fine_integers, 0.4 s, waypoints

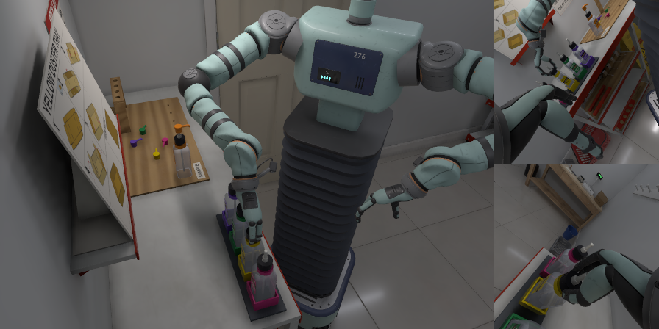R 525 -50 171, 0 0 -100, 80 60 0, 28, tips 12 19 104, 18 60 105, 4 60 105. L 337 211 182, 0 0 -100, -50 87 0, 81, tips 13 10 103, 18 -89 104, 3 -90 105. Base. Camera 1042 192 879, -68 -34 -65, -46 89 1
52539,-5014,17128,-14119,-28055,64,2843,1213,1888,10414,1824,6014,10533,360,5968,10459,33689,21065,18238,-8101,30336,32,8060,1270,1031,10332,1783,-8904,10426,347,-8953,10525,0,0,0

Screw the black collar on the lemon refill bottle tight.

52667,-5015,17135,-24138,-20003,37,1436,1473,2205,10334,1701,5622,10445,360,5868,10459,33730,21107,18219,-8098,30327,35,8060,1270,1031,10332,1784,-8903,10426,347,-8953,10525,-3,-2,-2
